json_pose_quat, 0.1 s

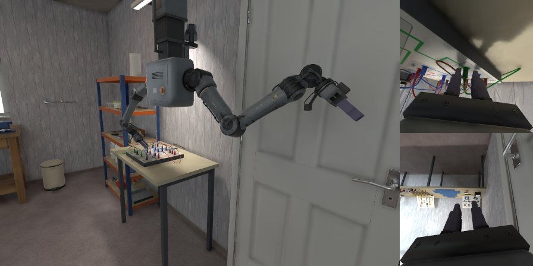R 123 -933 1288, -6 -77 -63, 98 7 -18, 25. L 82 565 861, 46 -52 -72, 74 67 -1, 25. Base. Camera -686 -1102 1355, 63 75 -20, 77 -64 2
{"right": {"position": [0.123, -0.933, 1.288], "rotation": [0.254, 0.586, 0.687, -0.346], "gripper": 0.025}, "left": {"position": [0.082, 0.565, 0.861], "rotation": [0.342, 0.375, 0.847, -0.155], "gripper": 0.025}, "base": [0.000, 0.000, 0.000]}

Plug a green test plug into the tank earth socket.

{"right": {"position": [0.123, -0.934, 1.287]}, "left": {"position": [0.083, 0.565, 0.866], "rotation": [0.345, 0.381, 0.844, -0.152]}}
